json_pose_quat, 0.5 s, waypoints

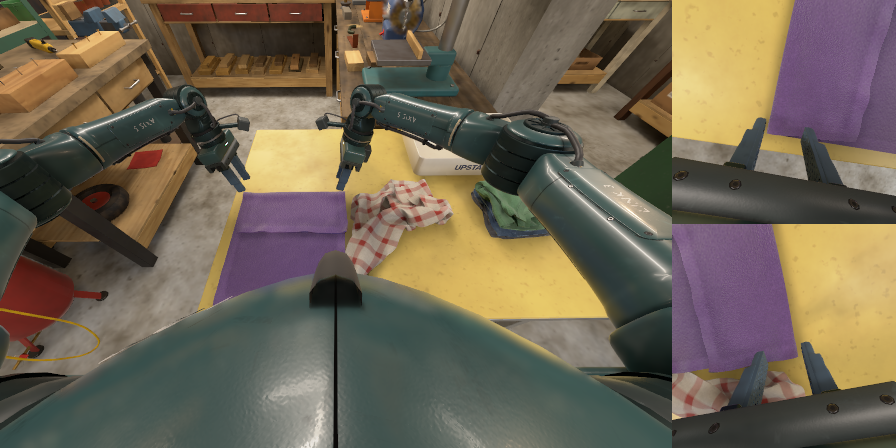R 564 -13 886, -10 26 -96, 99 0 -11, 40. L 560 255 885, -10 -27 -96, -99 -1 11, 42. Base. Head 0 54. Camera 103 0 1323, 58 0 -81, 0 -100 0
{"right": {"position": [0.564, -0.013, 0.886], "rotation": [0.132, -0.704, -0.696, -0.056], "gripper": 0.040}, "left": {"position": [0.560, 0.255, 0.885], "rotation": [0.135, 0.709, -0.690, 0.057], "gripper": 0.042}, "base": [0.000, 0.000, 0.000], "head": [-0.001, 0.948]}

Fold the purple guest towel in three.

{"right": {"position": [0.567, -0.013, 0.841], "rotation": [0.144, -0.705, -0.693, -0.044]}, "left": {"position": [0.564, 0.254, 0.841], "rotation": [0.145, 0.709, -0.688, 0.047], "gripper": 0.039}, "head": [-0.001, 0.947]}
